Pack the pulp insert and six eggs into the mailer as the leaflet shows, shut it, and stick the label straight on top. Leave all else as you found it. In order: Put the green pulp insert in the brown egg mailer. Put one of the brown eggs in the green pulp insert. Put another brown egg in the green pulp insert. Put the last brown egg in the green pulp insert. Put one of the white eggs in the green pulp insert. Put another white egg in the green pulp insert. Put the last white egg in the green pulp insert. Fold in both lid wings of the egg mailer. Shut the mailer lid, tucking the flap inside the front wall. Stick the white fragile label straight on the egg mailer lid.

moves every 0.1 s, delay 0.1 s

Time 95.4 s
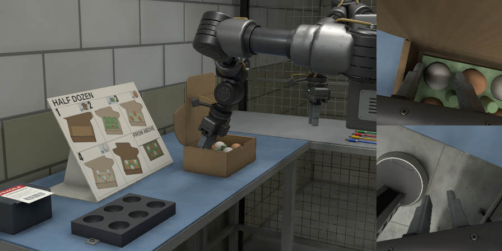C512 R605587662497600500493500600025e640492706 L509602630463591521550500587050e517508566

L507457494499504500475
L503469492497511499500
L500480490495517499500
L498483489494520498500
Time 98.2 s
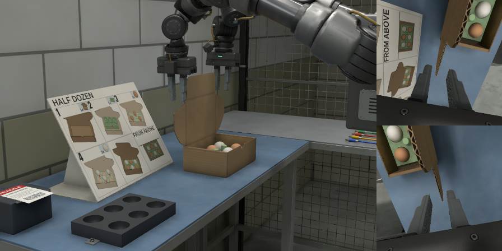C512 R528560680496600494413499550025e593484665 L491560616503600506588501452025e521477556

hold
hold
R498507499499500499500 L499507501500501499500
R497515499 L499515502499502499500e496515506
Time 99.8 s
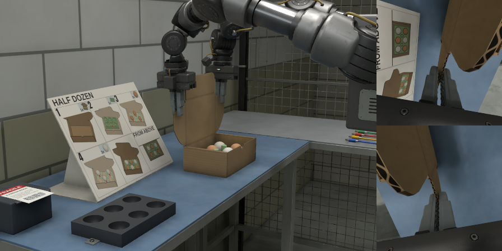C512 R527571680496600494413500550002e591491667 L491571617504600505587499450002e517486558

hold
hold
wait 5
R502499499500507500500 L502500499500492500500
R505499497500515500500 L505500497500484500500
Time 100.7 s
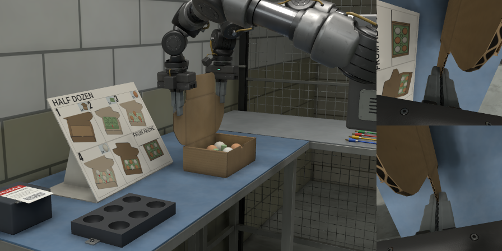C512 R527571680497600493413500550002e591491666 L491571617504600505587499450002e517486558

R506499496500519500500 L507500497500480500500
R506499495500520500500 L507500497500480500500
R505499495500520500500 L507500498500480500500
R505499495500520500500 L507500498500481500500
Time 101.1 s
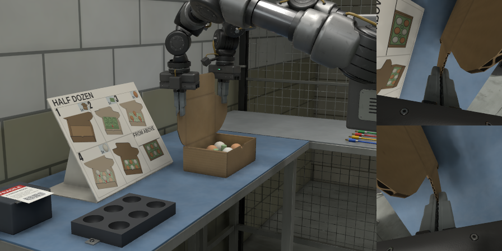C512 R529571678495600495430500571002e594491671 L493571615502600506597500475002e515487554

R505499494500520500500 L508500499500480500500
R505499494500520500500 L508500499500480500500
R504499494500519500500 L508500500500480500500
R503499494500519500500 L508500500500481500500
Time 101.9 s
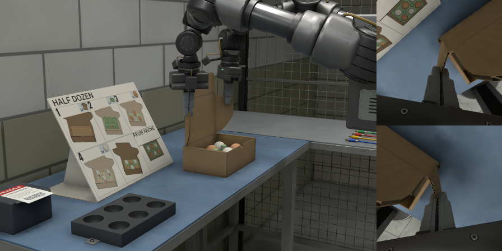C512 R532571673493600498476500597002e598490676 L499571616498600506596500530002e514488553

R501499492499520500500e500497498 L507500503500480500500e502499504
R500499493499519500500e499496497 L507500503500480500500e503498505
R500499492500519499500e497498496 L507500504500480500500e506496506
R500499492500520500500e497499496 L507500504500481500500e504497506
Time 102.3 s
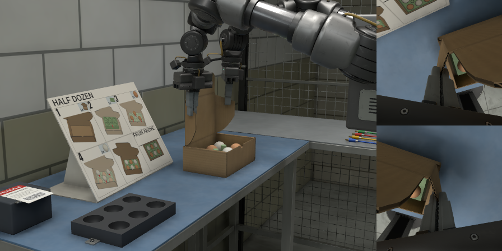C512 R532571671493600500500500600002e598489675 L501571617496600506586500552002e515487554

R500500492500520500500e497497495 L507500504500481500500e503500506
R499499492499519500500e496497493 L506500505500481500500e504499507
R498499492500519499500e496497492 L505500505500480500500e506497508
R498499493500519499500e495497491 L505500506500481500500e506498509
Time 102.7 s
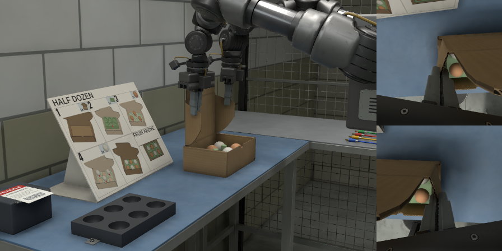C512 R532571667493600502531500595002e596489673 L504571619495600504566500575002e517486557

R497499493500519500500e495498492 L505500506500481500500
R498500493500518501500 L505501505501482501500
R504503493503512506500 L508504500504488506500
R510506492506505512500 L512507495507495512500
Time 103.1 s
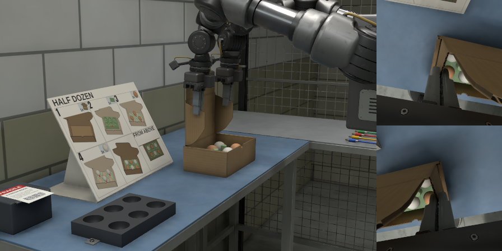C512 R531571665493600505554500584002e596488672 L506571621493600503545500589002e518486559

R514508492508501515500 L514510492509499515500
R514509492509500515500 L514511492509500516500
R513511492509500515500 L513512492509501516500
R513512492509500515500 L512513492509500516500
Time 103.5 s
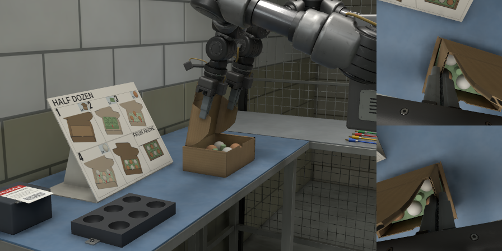C512 R535574662474595516555501583002e602489680 L511574619474596514543499590002e515486554

R512513493509500515500 L512514493509500516500e506501512
R512513493509500515500 L511515493509500516500e513500522
R511514494509499514500 L510515493508501516500e519498529
R510515495509498514500 L509516493507502516500e525503537
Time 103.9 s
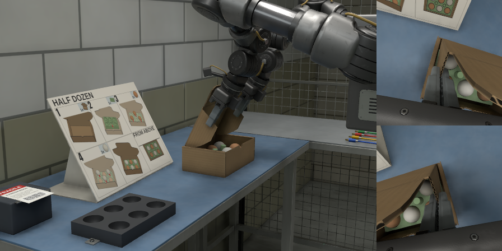C512 R540579659453584528555503583002e604492683 L515579616453585526544496590002e517487558

R509516496510498514500 L508517493507502517500e532508546
R508515496509498513500 L507517494507502516500e539512550
R505510497506499508500 L504511496504501510500e531510536
L502505498501500504500
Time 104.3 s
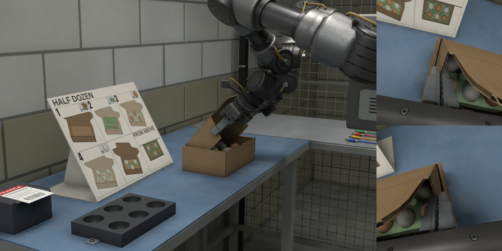C512 R543585658436568537552503585002e597498678 L519585614437568536547497588002e529489575

hold
hold
R500500499499500500512
hold
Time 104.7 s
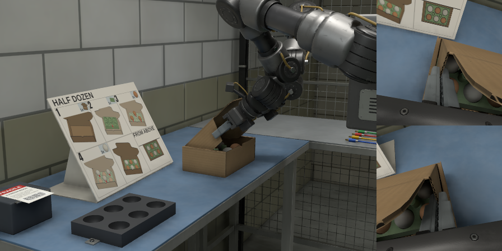C512 R544586658434565538552503585002e595499676 L519586613434565537548498588002e533490579

hold
R500500499500500499500
hold
hold
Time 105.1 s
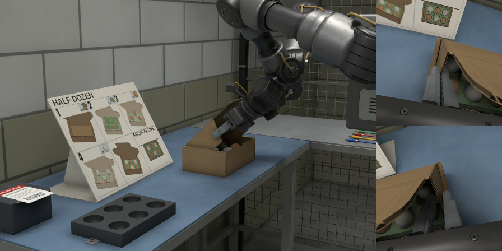C512 R544586657434565538552503585014e595499676 L519586613434565537548498588002e533490579

hold
R513489496e498480490
R524480495499499500500e501469488
R528481503493499499500
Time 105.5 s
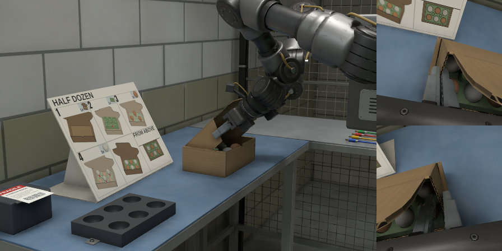C512 R545585657435566538552503585014e595497675 L519586613434565537547498588002e533490579

R525490513485499497514
R517496516480498497500
R510498511479497497500
R503497503480497497500
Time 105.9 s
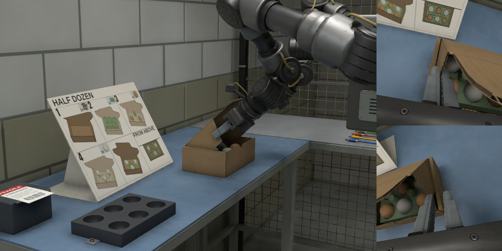C512 R555580660436572526551515585022e612493691 L519586613434565537547498588002e533490579

R500496497480497497500 L499501499
R498495496480497498500
R499496497479496498500
R499496498479496498500
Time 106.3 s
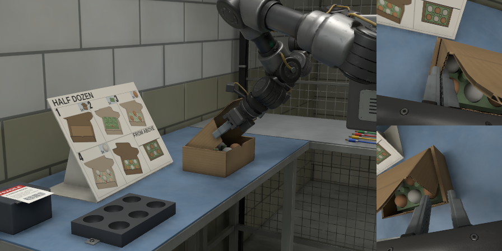C512 R556579660439579503549536580028e632501705 L519586613434565537548498588002e533490579

R499495498479497498500
R499495497480498497500
R500495497480497497500
R500495497480497497500e516510505
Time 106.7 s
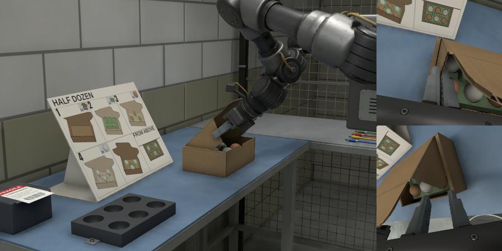C512 R555577659442578478548555569028e644507710 L519586613434565537547498588002e533490579

R500495498480497497500e513510504
R499494498480497497500e511511504
R499494497480497498500e509514503
R500494498480498498500
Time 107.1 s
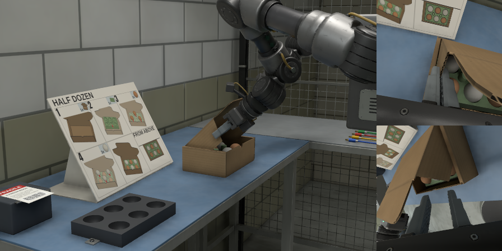C512 R555575658447570452548571551028e650512712 L519586613434565537547498588002e533490579

R500494498480498497500
R500494498480498497500
R499493498480497497500
R500493499481497497500
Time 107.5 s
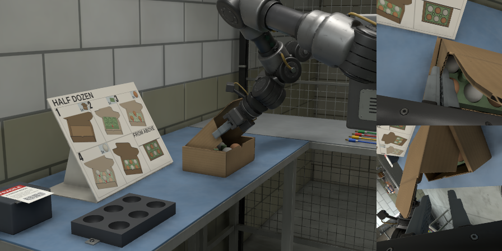C512 R555572657451556433550581531028e652518713 L519586613434565537547498588002e533490579

R500493499480497497500
R500492499480498498500
R499493499480498498500
R499492499480498497500
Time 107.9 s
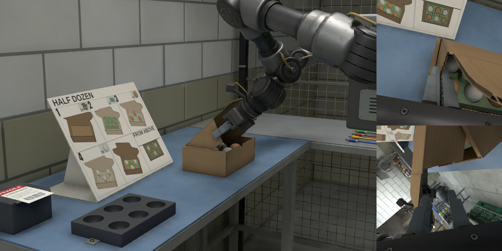C512 R555570657456540420552584513028e652524713 L519586613434565537547498588002e533490580

R499492499480497497500
R500492500480497497500
R500492500480497498500
R500492500480498498500
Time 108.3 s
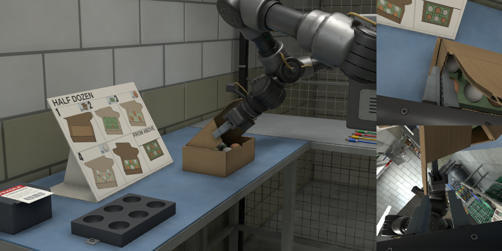C512 R555566657461516409556582490028e650536711 L519586613434565537547498588002e533490580

R499492500480498497500
R499492501480498497500
R499492501481497498500
R500495501488498499500
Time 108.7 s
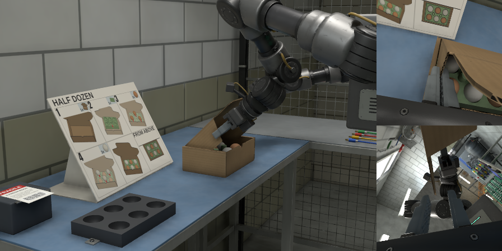C512 R555563657463492407560574470028e650548708 L519586613434565537547498588002e533490579

hold
hold
hold
hold
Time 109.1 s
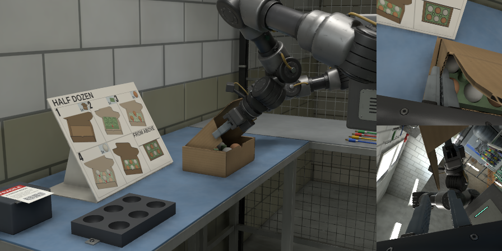C512 R555562657465485408561572465028e650550707 L519586613434565537547498588002e533490579

hold
R499501499
hold
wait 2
R493498485499500498500
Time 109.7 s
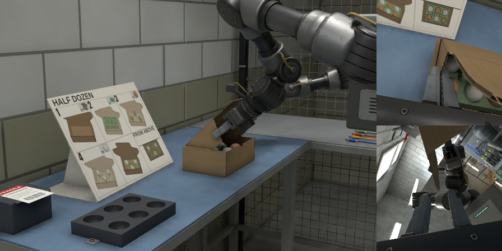C512 R555562657465485408561572465028e649550707 L519586613434565537547498588002e533490579

R487496472498500496500
R487496471
R492497483499500499500
hold
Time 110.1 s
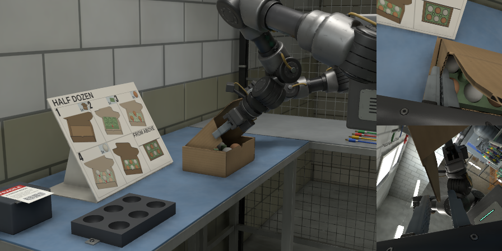C512 R551561648464485408563569464028e646553705 L519586613434565537548498588002e533490580

hold
R500500500
R499500500500500500472
hold
hold
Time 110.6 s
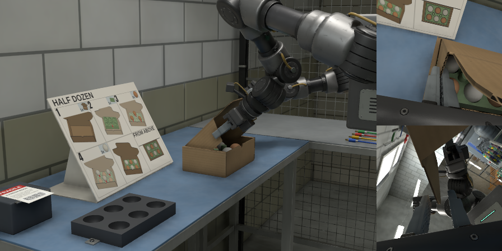C512 R551561647464485408563569464027e646553705 L519586613434565537547498588002e533490579

hold
hold
hold
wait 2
L499501500500500499512
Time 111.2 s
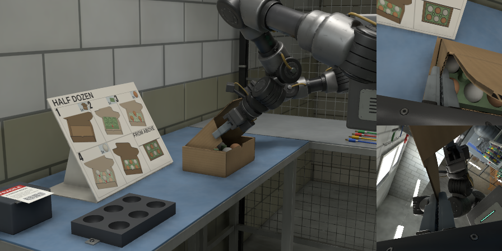C512 R550560648464485408563569464002e646553705 L519586613434565537547498588002e533490580

hold
hold
hold
hold
